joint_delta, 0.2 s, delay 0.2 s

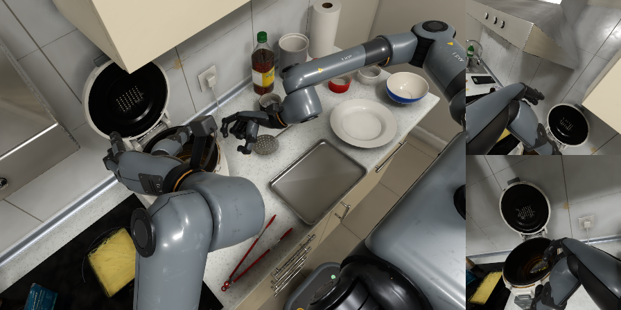R joints 66 58 -63 115 -130 44 -67, 527 67 284, 4 78 -62, 98 -14 -11, 29, tips 17 15 108, 27 77 109, 6 44 75, -13 40 66. L joints 14 76 42 135 -115 91 -66, 457 262 568, 76 -49 -43, -55 -84 0, 96, tips 17 13 122, 29 -106 123, 6 -107 125, -18 -107 121. Torso joints 814. Camera 121 329 941, 48 -30 -83, -66 -74 -11

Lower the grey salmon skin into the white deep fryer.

done
